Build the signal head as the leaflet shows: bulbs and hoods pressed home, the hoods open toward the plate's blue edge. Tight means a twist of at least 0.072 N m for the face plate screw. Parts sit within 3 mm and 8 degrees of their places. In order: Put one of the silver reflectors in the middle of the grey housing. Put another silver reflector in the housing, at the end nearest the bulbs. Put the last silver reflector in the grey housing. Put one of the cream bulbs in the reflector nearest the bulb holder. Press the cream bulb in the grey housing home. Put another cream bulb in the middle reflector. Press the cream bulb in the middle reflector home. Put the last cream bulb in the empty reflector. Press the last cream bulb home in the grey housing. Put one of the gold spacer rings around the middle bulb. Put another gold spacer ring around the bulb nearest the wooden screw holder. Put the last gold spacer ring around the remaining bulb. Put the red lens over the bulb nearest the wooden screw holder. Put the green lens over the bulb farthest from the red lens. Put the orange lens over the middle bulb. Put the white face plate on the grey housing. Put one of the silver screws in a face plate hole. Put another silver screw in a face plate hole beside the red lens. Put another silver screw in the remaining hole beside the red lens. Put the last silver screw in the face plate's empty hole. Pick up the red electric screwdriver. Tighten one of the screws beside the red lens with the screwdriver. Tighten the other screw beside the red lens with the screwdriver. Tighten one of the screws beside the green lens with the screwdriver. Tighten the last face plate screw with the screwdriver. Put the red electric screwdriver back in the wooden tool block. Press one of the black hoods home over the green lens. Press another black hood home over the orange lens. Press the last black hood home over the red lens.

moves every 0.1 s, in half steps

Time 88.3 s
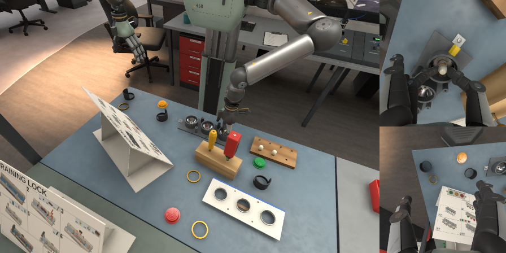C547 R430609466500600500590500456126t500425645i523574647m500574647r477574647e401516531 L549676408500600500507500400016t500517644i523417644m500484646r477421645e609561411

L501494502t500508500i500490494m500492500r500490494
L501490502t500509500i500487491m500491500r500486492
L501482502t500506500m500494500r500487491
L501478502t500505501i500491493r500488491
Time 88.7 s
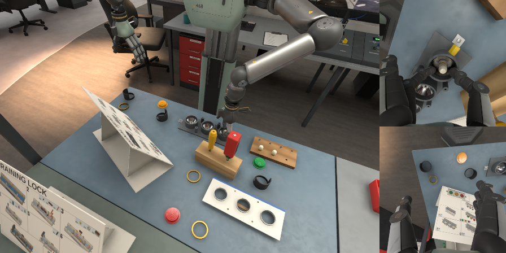C547 R430609466500600500590500456126t500425645i523574647m500574647r477574647e401516531 L549674408500600500507500400030t500524644i523407637m500476646r477408638e610560411

L502478506t500502501i500491493r500491493
L502480511i500493494r500492494
L499484517
L499490524i500498498
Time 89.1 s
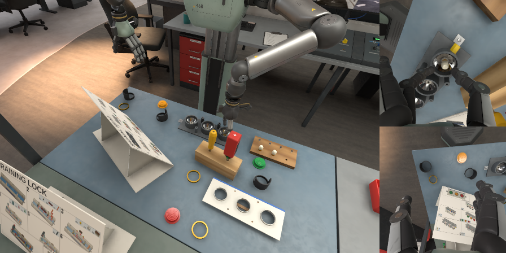C547 R430609466500600500590500456126t500425645i523574647m500574647r477574647e401516531 L549671410500600500507500400032t500526645i523399631m500476646r477398630e611559411

L498498527
L498504523
L500506514
L500510507
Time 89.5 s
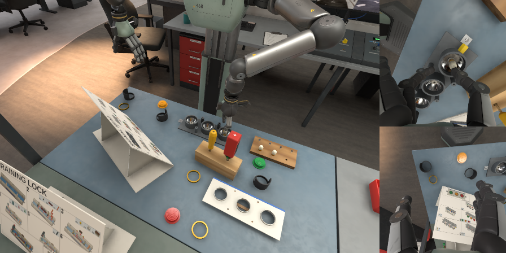C547 R430609466500600500590500456126t500425645i523574647m500574647r477574647e401516531 L548671415500600500507500400032t500526645i523398629m500476646r477398629e611559411

L500514504
L502518503
L502522503
L503528505
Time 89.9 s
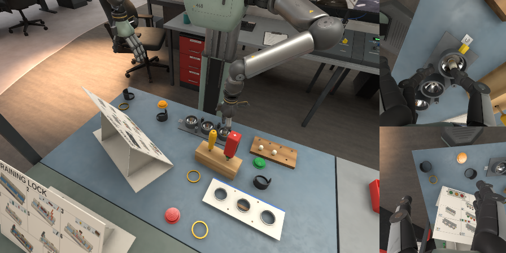C547 R430609467500600500590500456126t500425645i523574647m500574647r477574647e401516531 L548673414500600498507498400031t500525644i523398629m500476646r477398629e610561411

L503530505t500501501
L502532506
L503532508
Lt500504503
